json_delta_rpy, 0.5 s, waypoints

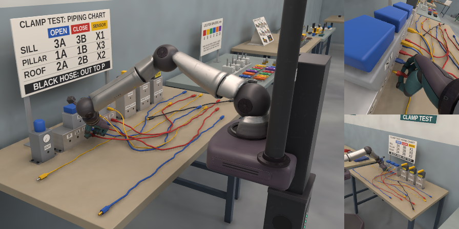R 732 22 26, 38 1 -92, -2 -100 -2, 3, tips 18 34 106, 18 58 108, 6 45 62, -10 43 56, -22 42 50. Base. Camera -227 1044 671, 45 -81 -37, -87 -49 2

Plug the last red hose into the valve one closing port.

{"arm": {"position": {"x": 12.1, "y": 0.9, "z": -0.2}, "grip": 0.00, "thumb": {"thumb_x": 1.2, "thumb_y": 6.1, "thumb_z": -3.1}, "index": {"index_x": 1.3, "index_y": -7.5, "index_z": -3.6}, "middle": {"middle_x": 0.0, "middle_y": -0.1, "middle_z": 0.5}, "ring": {"ring_x": -0.2, "ring_y": -0.3, "ring_z": 0.0}, "little": {"little_x": 0.4, "little_y": -0.2, "little_z": 0.1}}, "base": {"forward": 0.0, "left": -0.5, "turn_left": 0.0}}
